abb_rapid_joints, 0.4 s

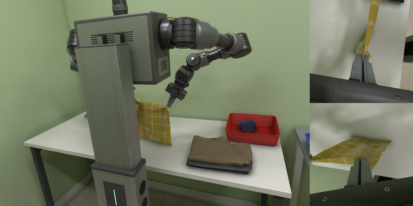R joints 78 35 -113 134 -40 -29 -7, 322 -89 248, 2 50 -87, -4 -87 -50, 2. L joints 61 47 -88 133 -58 -20 71, 331 143 246, -2 -49 -87, -100 4 0, 2. Torso joints 931. Base. Camera -789 -499 636, 87 39 -30, 39 -92 -8
T_ROB_R: MoveAbsJ [77.7,34.8,-113.5,134.2,-40.3,-28.9,-6.7], vmax, fine, tool0;
T_ROB_R: g_MoveTo 2.2;
T_ROB_L: MoveAbsJ [61.3,47.1,-87.5,132.9,-58.4,-20.0,70.6], vmax, fine, tool0;
T_ROB_L: g_MoveTo 1.8;
Set_torso [931.0];
Set_base [0.0,0.0,0.0];

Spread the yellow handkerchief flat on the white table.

T_ROB_R: MoveAbsJ [77.8,30.3,-114.2,120.3,-42.4,-21.8,-10.2], vmax, fine, tool0;
T_ROB_R: g_MoveTo 4.2;
T_ROB_L: MoveAbsJ [61.5,41.1,-88.4,118.8,-60.4,-18.5,64.3], vmax, fine, tool0;
T_ROB_L: g_MoveTo 0.4;
Set_base [0.1,0.0,0.0];
